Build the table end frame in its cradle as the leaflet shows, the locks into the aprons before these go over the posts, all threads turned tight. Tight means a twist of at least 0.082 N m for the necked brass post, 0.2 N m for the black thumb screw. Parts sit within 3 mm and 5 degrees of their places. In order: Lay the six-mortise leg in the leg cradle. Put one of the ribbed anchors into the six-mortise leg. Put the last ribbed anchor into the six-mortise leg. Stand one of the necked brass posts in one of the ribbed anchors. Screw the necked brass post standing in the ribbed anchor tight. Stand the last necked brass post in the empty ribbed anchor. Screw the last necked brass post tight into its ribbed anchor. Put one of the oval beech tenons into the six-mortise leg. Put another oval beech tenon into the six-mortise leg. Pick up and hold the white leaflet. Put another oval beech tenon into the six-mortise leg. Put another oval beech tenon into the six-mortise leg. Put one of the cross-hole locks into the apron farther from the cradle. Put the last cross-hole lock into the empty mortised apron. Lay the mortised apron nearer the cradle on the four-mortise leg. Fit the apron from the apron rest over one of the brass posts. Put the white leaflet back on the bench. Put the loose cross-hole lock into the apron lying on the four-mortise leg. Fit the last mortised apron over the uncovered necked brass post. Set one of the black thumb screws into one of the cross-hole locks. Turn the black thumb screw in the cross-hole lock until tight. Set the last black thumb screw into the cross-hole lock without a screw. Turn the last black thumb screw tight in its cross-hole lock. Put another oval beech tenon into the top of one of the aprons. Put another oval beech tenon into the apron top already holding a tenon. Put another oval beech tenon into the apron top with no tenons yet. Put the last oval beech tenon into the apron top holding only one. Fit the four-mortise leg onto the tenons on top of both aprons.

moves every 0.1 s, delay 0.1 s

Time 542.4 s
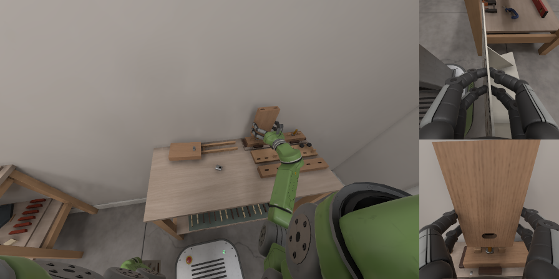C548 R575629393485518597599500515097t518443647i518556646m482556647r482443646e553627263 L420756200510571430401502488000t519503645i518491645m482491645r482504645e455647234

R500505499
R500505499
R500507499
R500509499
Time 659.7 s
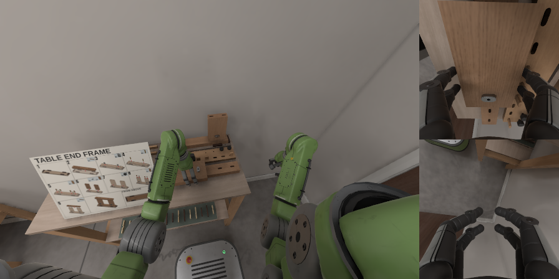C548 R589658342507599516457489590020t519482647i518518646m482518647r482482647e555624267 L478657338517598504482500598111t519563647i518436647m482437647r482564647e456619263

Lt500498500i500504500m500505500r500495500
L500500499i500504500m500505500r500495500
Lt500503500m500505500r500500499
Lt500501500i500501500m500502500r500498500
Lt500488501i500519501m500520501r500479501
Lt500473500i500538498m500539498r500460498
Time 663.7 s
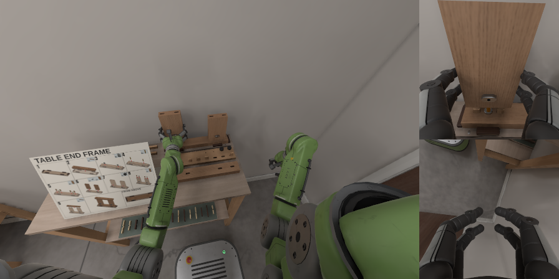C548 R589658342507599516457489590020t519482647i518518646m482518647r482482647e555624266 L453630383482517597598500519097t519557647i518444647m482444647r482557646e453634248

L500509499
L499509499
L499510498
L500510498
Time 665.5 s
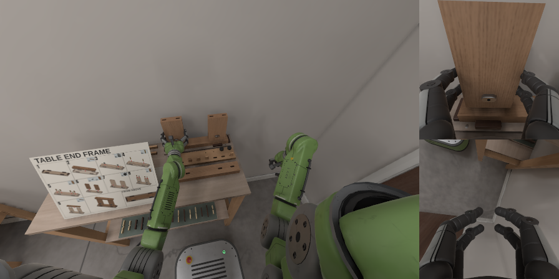C548 R589658342507599516457489590020t519482647i518518646m482518647r482482647e555624266 L453639384482517597598500519097t519557647i518444647m482444647r482557646e453636247

L500500499
L500502499
L500503498
L500503498
L500503498
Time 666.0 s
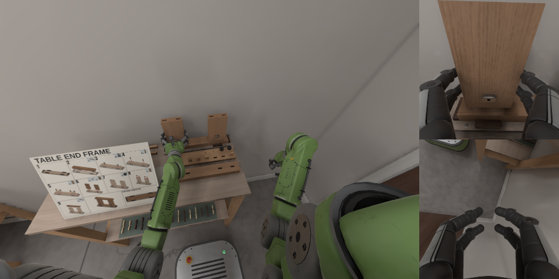C548 R589658342507599516457489590020t519482647i518518646m482518647r482482647e555624266 L453641384482517597598500519097t519557647i518444647m482444647r482557646e453637247

L500503499
hold
hold
hold
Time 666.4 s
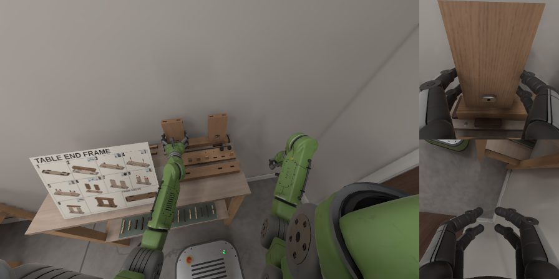C548 R589658342507599516457489590020t519482647i518518646m482518647r482482647e555624266 L453642384482517597598500519097t519557647i518444647m482444647r482557646e453637247

hold
L499499498t500483501i500526500m500527500r500473500
Lt500500501i500500501m500500501r500500501
Lt500501500i500499500m500499500r500501500
Lt500501500i500499500m500499500r500501500
Lt500501500i500499500m500499500r500501500
Lt500502500i500498500m500498500r500502500
Lt500507499i500492500m500493500r500507500
Lt500505500i500494500m500494500r500506500
Lt500503500i500497500m500496500r500503500
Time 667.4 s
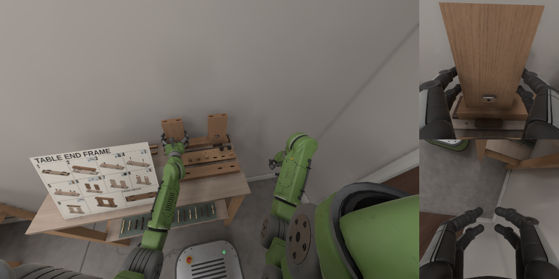C548 R589658342507599516457489590020t519482647i518518646m482518647r482482647e555624267 L453642384482517597598500519108t519562647i518439647m482439647r482562647e453637247

L500500499
L500499496
L501498489
L503496481
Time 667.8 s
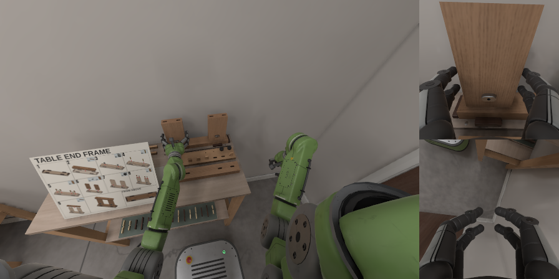C548 R589658342507599516457489590020t519482647i518518646m482518647r482482647e555624267 L453642383482517597598500519114t519565647i518435647m482435647r482565647e453637246

L504494474
L504494477
L501497487
hold
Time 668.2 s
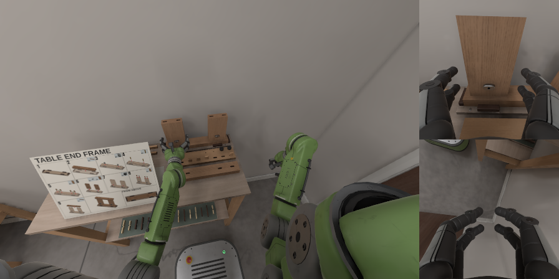C548 R589658342507599516457489590020t519482647i518518646m482518647r482482647e555624267 L454640374482517597598500519114t519565647i518435647m482435647r482565647e452637239

hold
hold
L500499499
L502499498500499498500t500497500i500501500m500502500r500497500
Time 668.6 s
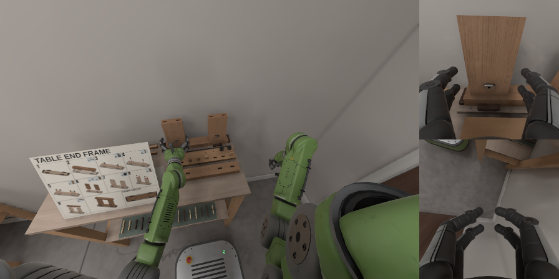C548 R589658342507599516457489590020t519482647i518518646m482518647r482482647e555624267 L454641374482517597598500519114t519565647i518435647m482435647r482565647e452637238

L510499495499497491500t500492500i500507500m500508500r500491500
L519500494497493482500t500488500i500510500m500512500r500488500
L528503498494490471500i500510500m500511500r500488500
L533505503493487462500t500494500i500510500m500511500r500488500
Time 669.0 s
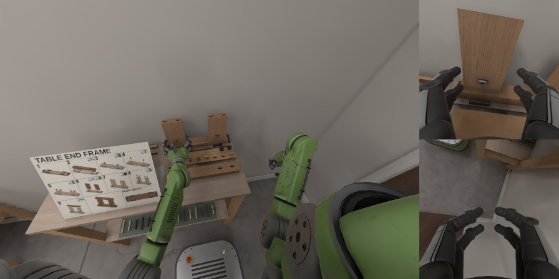C548 R589658342507599516457489590020t519482647i518518646m482518647r482482647e555624267 L460641373479523595595484525097t519556647i518443647m482444647r482556647e453637239

L537506507493486457500t500496500i500510500m500512500r500488500
L538506507493486456500t500496500i500510500m500512500r500488500
L539505507492487456500t500494499i500511499m500512500r500488500
L540503507492486456500t500492500i500511500m500512500r500488500
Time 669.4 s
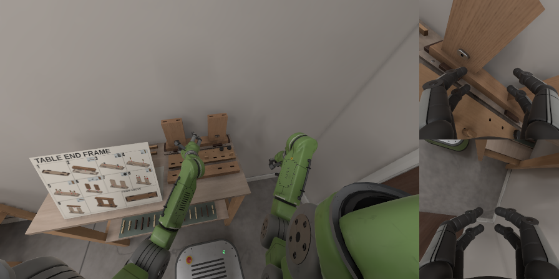C548 R589658342507599516457489590020t519482647i518518646m482518647r482482647e555624267 L475644376481544588563437545080t519550647i518454647m482457647r482542647e457636250

L541501507492485457500t500491500i500512500m500512500r500488500
L544501506491483458500t500491500i500512500m500512500r500488500
L550501506489479460500t500490500i500512500m500512500r500489500
L556501505487476463500t500488500i500511500m500505500r500495500
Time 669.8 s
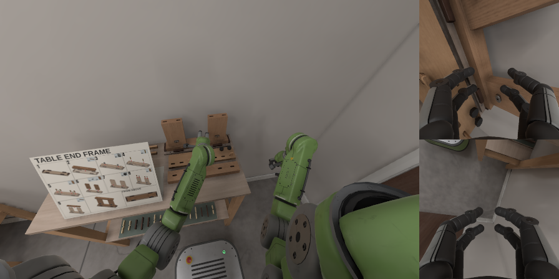C548 R589658342507599516457489590020t519482647i518518646m482518647r482482647e555624267 L493646379494561579505421561055t519539647i518468647m482471647r482528647e464632261

L559503503484473469500t500488500i500506500m500505500r500496500
L560505502481471474500i500502500m500501500r500499500
L556505503478472478500t500493498i500512497m500514497r500487497
L548504504476475480500t500498500i500502500m500501500r500499500
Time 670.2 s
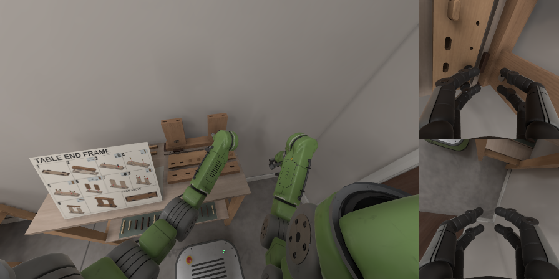C548 R589658342507599516457489590020t519482647i518518646m482518647r482482647e555624266 L518649380496579561449446567035t519526647i518475647m482477647r482523647e478621277

L534503506474480480500t500495499i500507498m500507498r500494498
L522502507475484480500t500498501i500496501m500495501r500505501
L510504507480488482500
L503506506486493486500
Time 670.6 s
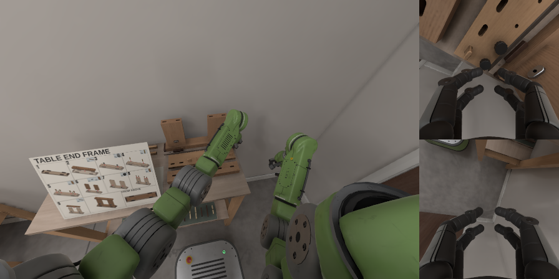C549 R588658342507599516457489590020t519482647i518518646m482518647r482482647e554624266 L532651382506595530421487560026t519522646i518480646m482481646r482519646e488601295

L499505503493497492500
hold
hold
hold
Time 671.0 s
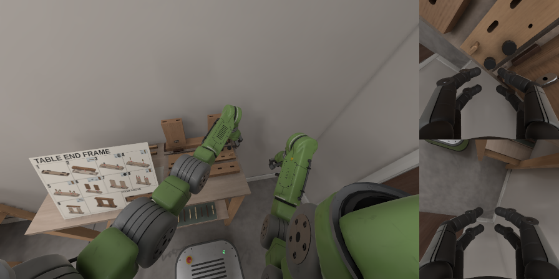C549 R588658342507599516457489590020t519482647i518518646m482518647r482482647e554624266 L533653383514597521418500557029t519522647i518478647m482478646r482522646e487594301

hold
hold
L497500499
L497500499
hold
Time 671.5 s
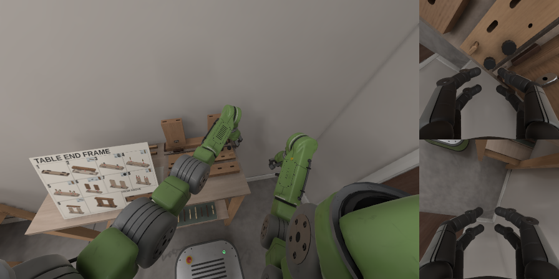C549 R588658342507599516457489590020t519482647i518518646m482518647r482482647e554624266 L532653383514597522418500557029t519522647i518478647m482478646r482522646e487595301

hold
hold
L499503499
L500507498500499499500
L500511498
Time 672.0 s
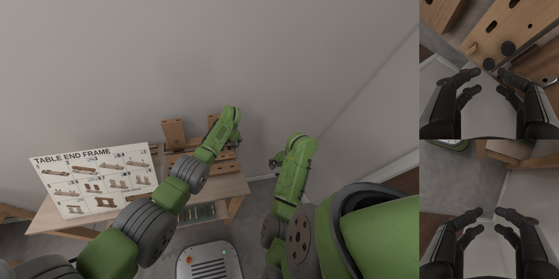C548 R588658342507599516457489590020t519482647i518518646m482518647r482482647e554624266 L532655384514597522418500557029t519522647i518478647m482478646r482522646e487595302

L500512498
L499511499500500500500
L499508498
hold
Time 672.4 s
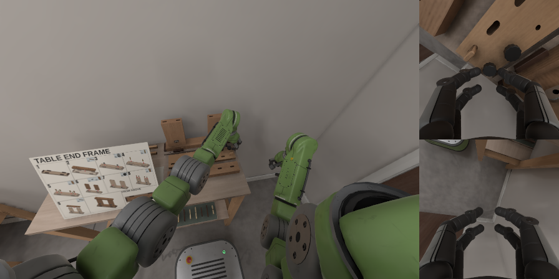C549 R588658342507599516457489590020t519482647i518518646m482518647r482482647e554624266 L532659384515597521417500556029t519522647i518478647m482478646r482522646e487596302

L499500498
hold
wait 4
L500499498
hold
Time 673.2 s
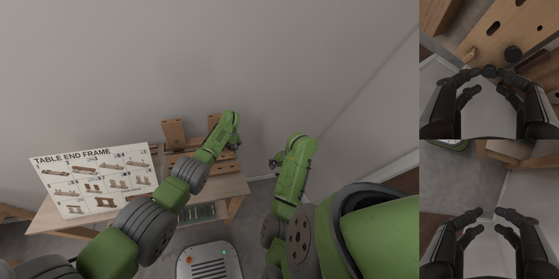C549 R588658342507599516457489590020t519482647i518518646m482518647r482482647e554624266 L532660384515597521417500556029t519522647i518478647m482478646r482522646e487596302

hold
hold
Lt500495500i500505500m500505500r500496500
hold
Lt500494500i500505500m500505500r500496500
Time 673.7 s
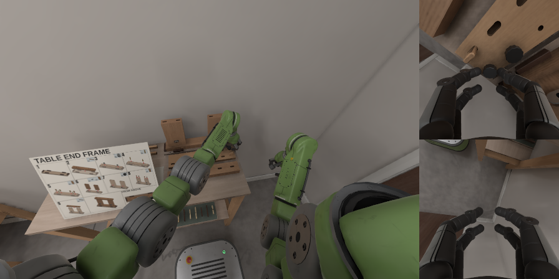C549 R588658342507599516457489590020t519482647i518518646m482518647r482482647e554624266 L533660383515597521417500556025t519520647i518479647m482480647r482521646e487596302

Lt500499500i500501500m500505500r500496500
Lm500505500r500496500
Li500500499m500505500r500496500
Lm500505500r500496500
